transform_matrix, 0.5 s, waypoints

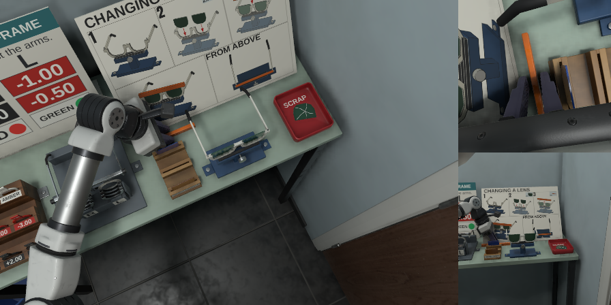R 860 -70 18, 5 -41 -91, -99 -12 0, 19. Camera 505 -102 880, 30 -10 -95, -31 -95 1
matrix: 0.110 -0.993 0.052 0.860 -0.905 -0.121 -0.408 -0.070 0.412 -0.003 -0.911 0.018; gripper: 0.019

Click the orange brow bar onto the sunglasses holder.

matrix: 0.110 -0.993 0.054 0.860 -0.905 -0.122 -0.408 -0.070 0.411 -0.004 -0.912 0.016; gripper: 0.000
